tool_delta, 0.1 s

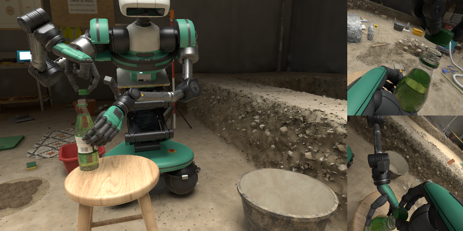R -283 76 736, 1 100 0, 98 -1 17, 23, tips 17 28 124, 24 65 125, 7 67 125, -10 43 56, -22 42 51. L -287 231 732, -76 58 -29, -35 1 94, 53, tips 15 -14 124, 21 -82 125, 4 -82 125, -12 -77 122, -27 -78 109. Camera 795, -1 23 97, 100 3 0

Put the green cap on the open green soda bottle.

R500500500500500500485t503531488i497483494m499484493r500500500l500500500 L500500500500500500485t503466492i500521497m500512498r500503499l500500500
